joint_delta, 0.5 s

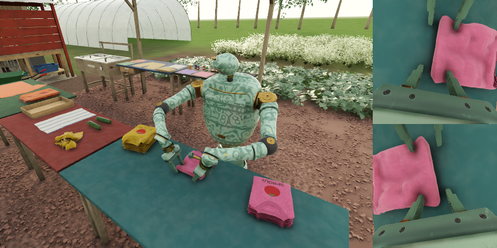R joints 84 26 -85 74 122 -84 -22, 553 -71 26, -12 40 -91, 99 2 -13, 54. L joints 77 24 -74 75 117 -91 -18, 553 60 30, -11 -42 -90, -99 3 11, 56. Torso joints 262. Base. Camera 1228 493 786, -71 -52 -48, -59 81 -2

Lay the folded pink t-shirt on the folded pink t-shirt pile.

R490495500491491507491500 L491494501487490507488500 B500500500
